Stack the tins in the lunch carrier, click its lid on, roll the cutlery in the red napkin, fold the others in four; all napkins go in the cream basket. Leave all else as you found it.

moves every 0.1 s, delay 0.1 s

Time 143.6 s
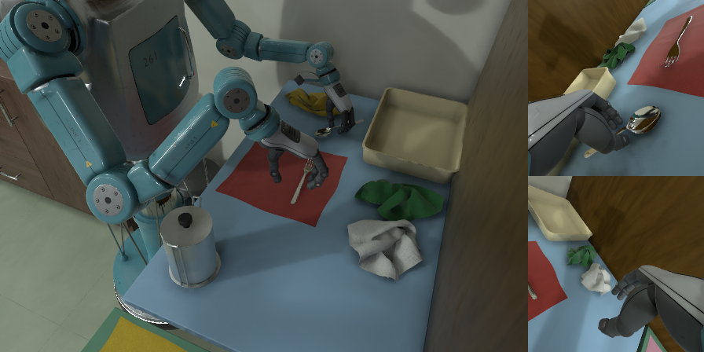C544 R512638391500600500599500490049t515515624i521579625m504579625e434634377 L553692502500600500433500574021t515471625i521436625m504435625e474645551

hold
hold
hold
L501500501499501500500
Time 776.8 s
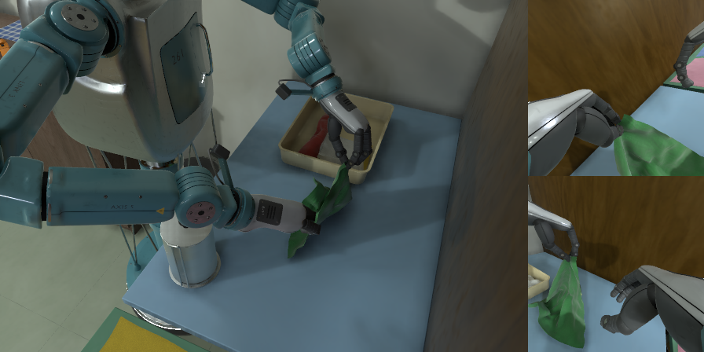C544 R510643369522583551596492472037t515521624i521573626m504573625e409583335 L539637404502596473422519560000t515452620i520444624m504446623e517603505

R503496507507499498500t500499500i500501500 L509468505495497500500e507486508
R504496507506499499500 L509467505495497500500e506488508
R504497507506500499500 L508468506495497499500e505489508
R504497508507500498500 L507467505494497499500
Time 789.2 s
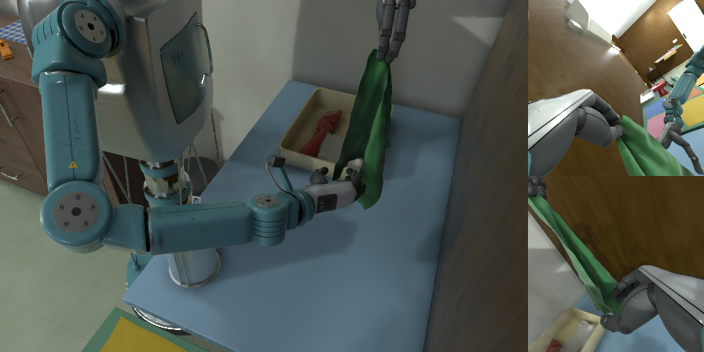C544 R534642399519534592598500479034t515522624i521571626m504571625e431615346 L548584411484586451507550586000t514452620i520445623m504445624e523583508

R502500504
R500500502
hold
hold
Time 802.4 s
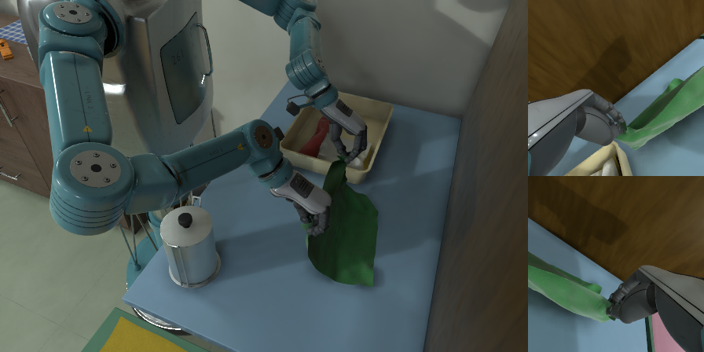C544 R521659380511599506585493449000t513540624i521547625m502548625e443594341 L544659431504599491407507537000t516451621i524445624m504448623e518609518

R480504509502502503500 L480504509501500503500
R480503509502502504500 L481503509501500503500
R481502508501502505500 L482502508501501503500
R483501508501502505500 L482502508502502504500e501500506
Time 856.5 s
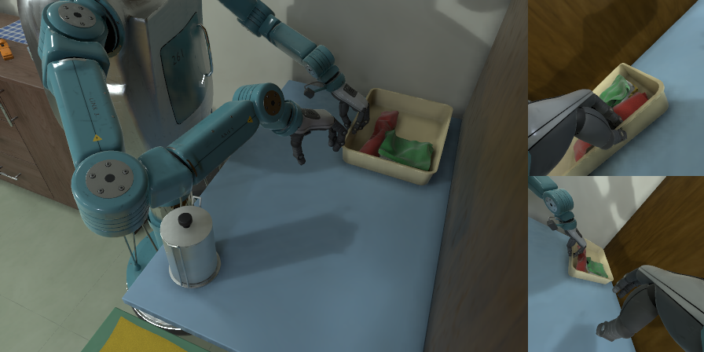C544 R526641414518598509588479542062t514508625i521585626m504585626e447600344 L563684490513599494410514541000t515462624i522450625m504449625e491631560

L506500500
L506500500
L506500500
L506500500
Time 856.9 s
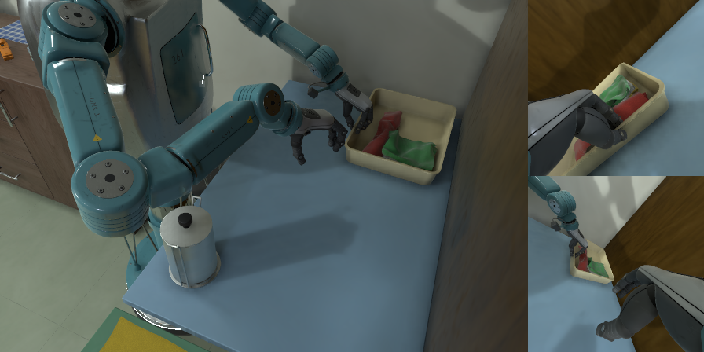C544 R526641414518598509588479542062t514508625i521585626m504585626e447600344 L566684490513599494410514541000t515462624i522450625m504449625e492631559

L506500500
L506500500
L506500500
L506500500
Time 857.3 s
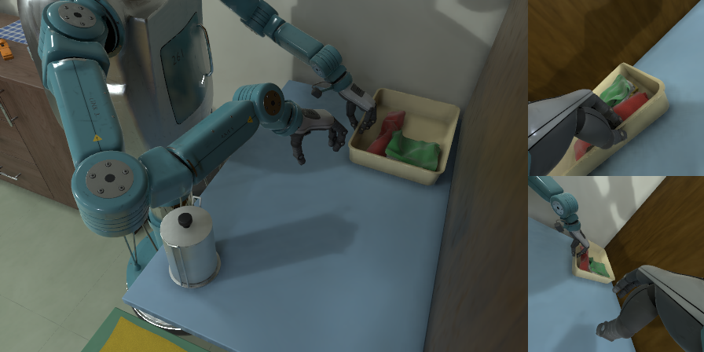C544 R526641414518598509588479542062t514508625i521585626m504585626e447600344 L569684490513599494410514541000t515462624i522450625m504449625e494630558

L506500500
L506500500
L506500501
L506500501
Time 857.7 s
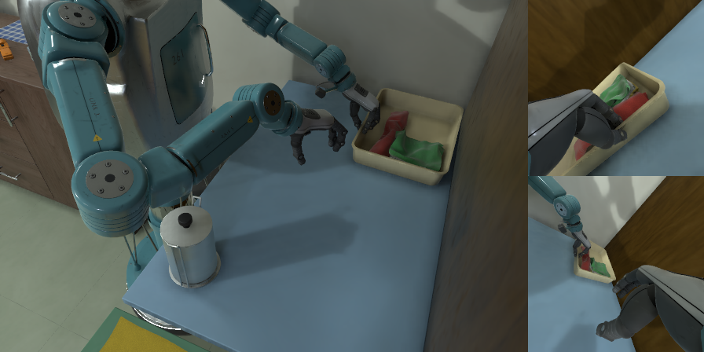C544 R526641414518598509588479542062t514508625i521585626m504585626e447600344 L571684490513599494410514541000t515462624i522450625m504449625e495630557

L505500500
L503500500
L502500500
hold
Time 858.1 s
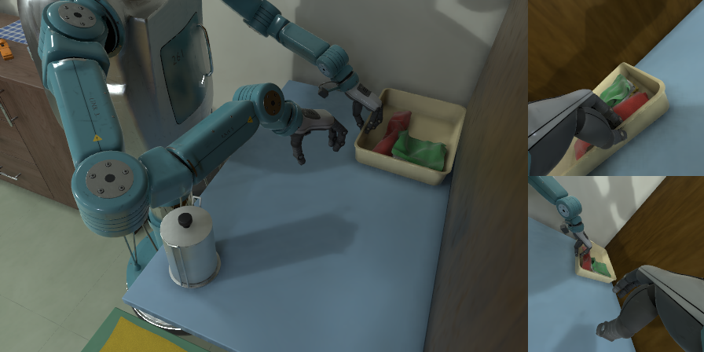C544 R526641414518598509588479542062t514508625i521585626m504585626e447600344 L573684490513599494410514541000t515462624i522450625m504449625e496630556

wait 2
Lt501492497i499505498m500502499
Lt500501500i500499500m500499500
hold
Lt500501500i500498500m500498500
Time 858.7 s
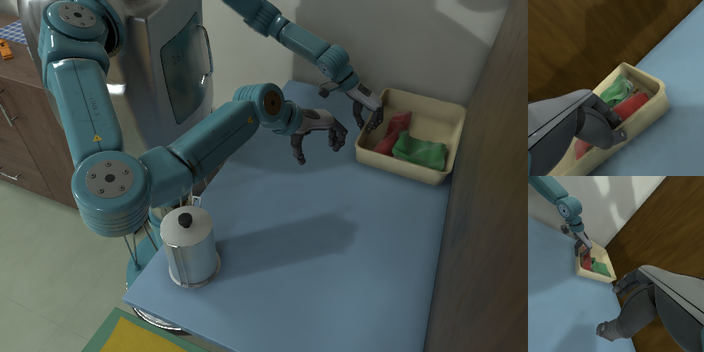C544 R526641414518598509588479542062t514508625i521585626m504585626e447600344 L573684490513599494410514541001t515464624i522449626m504447625e496629556

Lt500502500i500498500m500498500
Lt500503500i500497500m500497500
Lt500509500i500488500m500490500
Lt500513500i500483500m500485500
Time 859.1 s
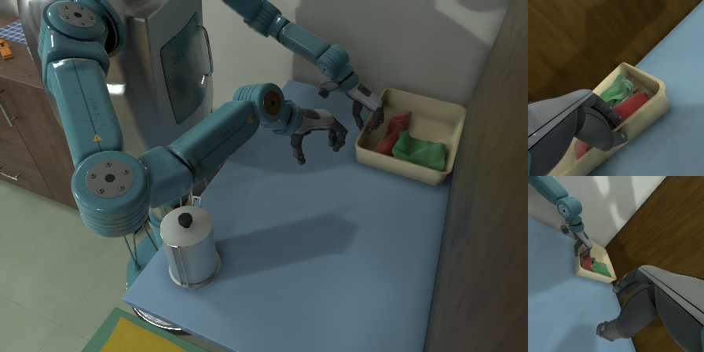C544 R526641414518598509588479542062t514508625i521585626m504585626e447600344 L573684490513599494410514541006t515466624i522446626m504445625e496629556

Lt500513500i499483500m500484500
Lt500507500i499490500m500490500
Lt500502500
hold
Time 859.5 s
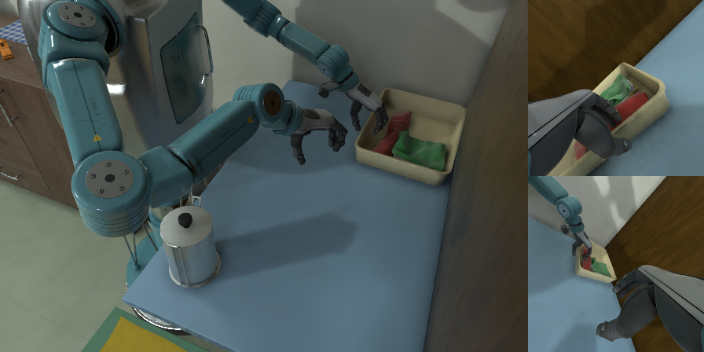C544 R526641414518598509588479542062t514508625i521585626m504585626e447600344 L573684490513599494410514541035t515478624i521428626m504428625e496629556

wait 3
L500498500
R500500499t501498500i500502500m500502500 L500496500
R499499498500501500500 L500492500
R499499498500502500500t500497500i500503500m500503500 L499488500
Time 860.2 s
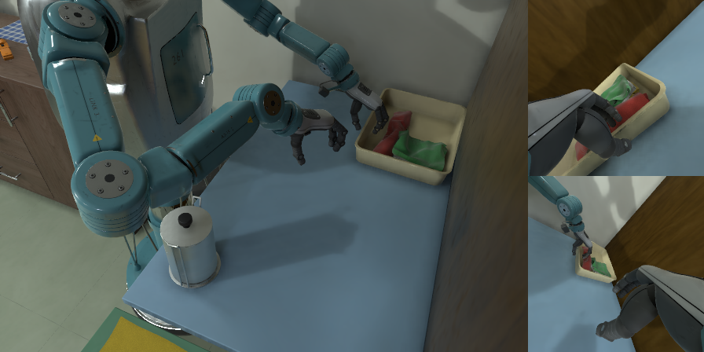C544 R526641414518598509588479542063t515508625i521586626m504586626e447600344 L573683490513599494410514541035t515478624i521428626m504428625e496629556

R499499498500502500500t500498500 L499485501500499500500e504493506
R499498497500502500500t500497500i500503500m500503500 L499484501
R498498496500502500500 L499483500
R497498495500503500500t500497500i500503500m500503500 L498482499t500502500i500498500m500498500
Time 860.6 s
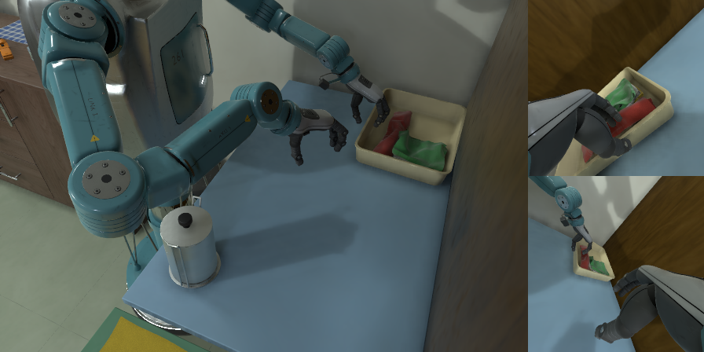C544 R525640412519598509590479539069t515505625i521589626m504589626e446600344 L572676490513599494410514540035t515478624i521428626m504428625e497627558

R496496492500504500500t500497500i500503500m500503500 L495481498500502501500t500504500i500496500m500496500
R495494489500505499500t500496500i500503500m500503500 L492479497500503500500t500502500i500498500m500498500
R494492486500507499500t500495500i500504500m500504500e490491494 L489477496500504500500t500506500i500494500m500494500
R493491483500509500500 L486477495500504500500t500502500i500498500m500498500
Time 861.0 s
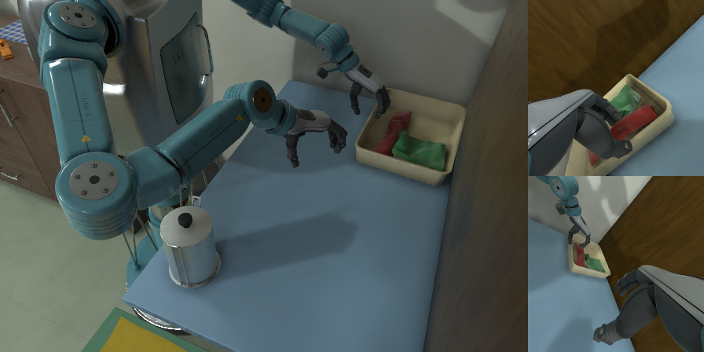C544 R523637408520598507592479532078t515500625i521593626m504593626e442598341 L569667489513599494411514544042t515481624i521425626m504425625e498624562

R492490483500509500500t500496500i500505500m500505500 L485477493500504500500t500507500i500493500m500493500
R492490483500508500500t500497500 L484478493500505500500t500502500i500499500m500499500
R492491483500508501500t500496500i500504500m500505500 L483479492499505500500t500507500i500494500m500494500
R493492485500508501500t500496500i500503500 L481481492499504500500t500502500i500499500m500499500
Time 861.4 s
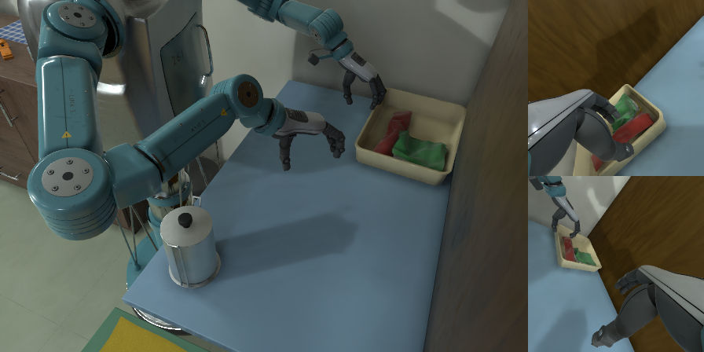C544 R520633400521598505596479520088t515495625i521598626m504598626e437595339 L562657486513599492414515549052t515487624i521420626m504420625e498621564

R494492486501507500500i500503500m500503500 L480483491500504500500t501507500i500493500m500493500
R494492486501507500500t500497499i500503499m500504499 L478484490500504500500t501501500i500498500m500498500
R494493486501507500500 L477484490499504500500t500506500i500493500m500493500
R494493487501507500500t500497499i500503499m500504500 L478485490499504499500t500502500i500498500m500498500
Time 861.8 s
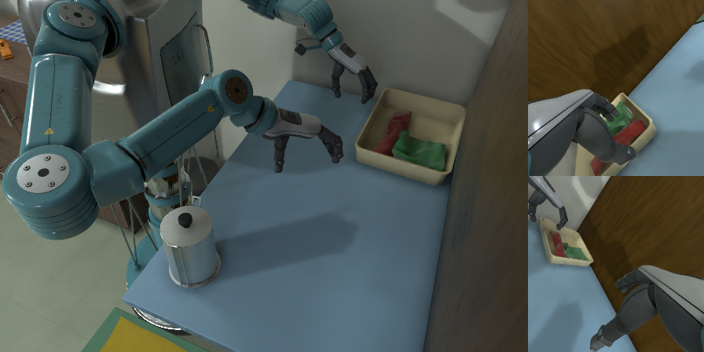C544 R517630395521598504597479510095t515492624i521601625m504602625e433593337 L554650482513599491417515554061t515491624i521415626m504415625e498620565

R494493487501507500500 L478485490500504499500t500508500i500493500m500493500
R494493487501507500500t500499500i500501500m501500500 L478485490500504500500t500503500i500498500m500498500
R494493488500506500500t501498500i500502500m500502500 L480486491499504500500t500508500i500493500m500493500
R495494490500505500500 L483489492499503500500t500511500i500489500m500489500
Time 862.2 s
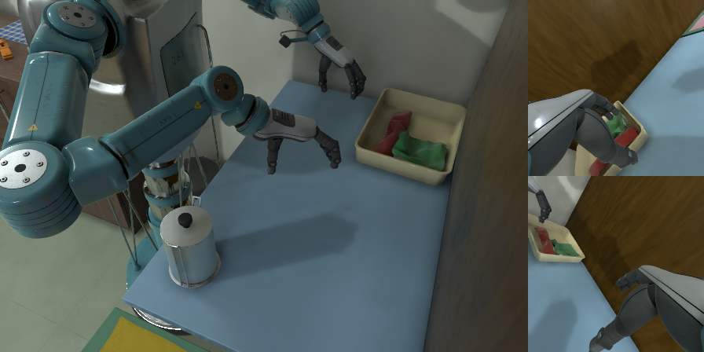C544 R514627389522598503598478499096t515489623i522605625m504604625e427589336 L544643478513599490421517559073t515497625i521409626m504409626e499620565

R497496493500503501500m500502500 L488492495500502500500t500515499i500485499m500484500
R499498496501502501500t500499500 L493495497
R500499498 L497498498500501500500
hold
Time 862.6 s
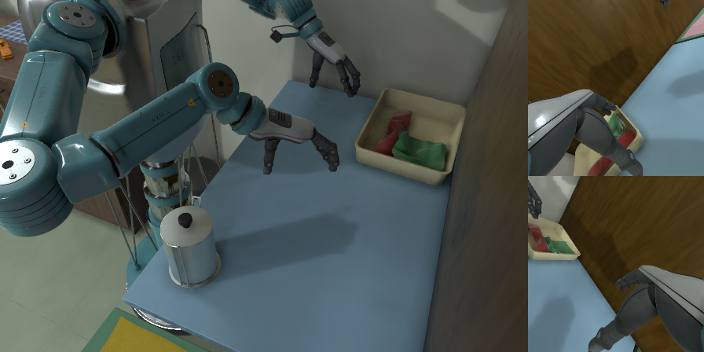C544 R513626387521598503598479496096t515488623i522604625m504606625e426588336 L540641476513599489422517560096t515511623i521396625m504394626e499620564

hold
R500500500
hold
hold
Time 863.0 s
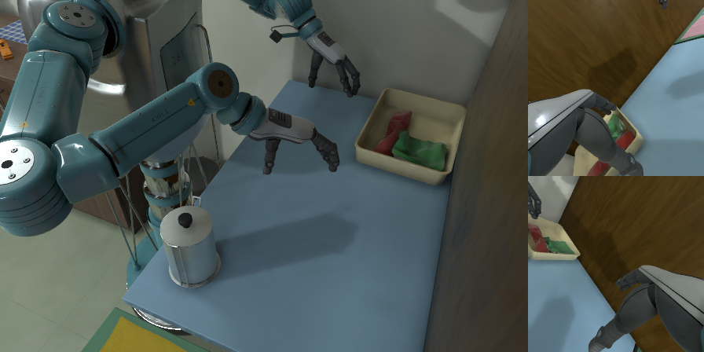C544 R513626386521598503598479496096t515488623i522604625m504606625e426588336 L540641476513599489422517561096t515512623i521396625m504394626e499620564

hold
hold
hold
hold
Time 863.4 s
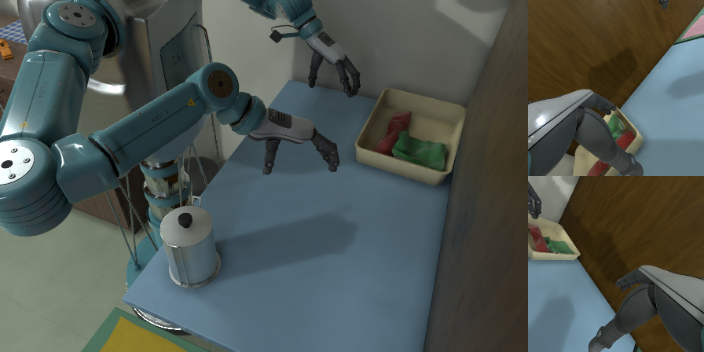C544 R513626386521598503598479496096t515488623i522604625m504606625e426588336 L540641476513599489422517561096t515512623i521396625m504394626e499620564

hold
hold
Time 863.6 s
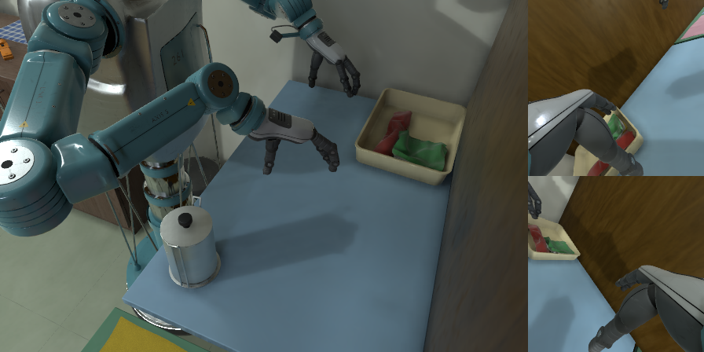C544 R513626386521598503598479496096t515488623i522604625m504606625e426588336 L540641476513599489422517561096t515512623i521396625m504394626e499620564

hold
hold
hold
hold
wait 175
done
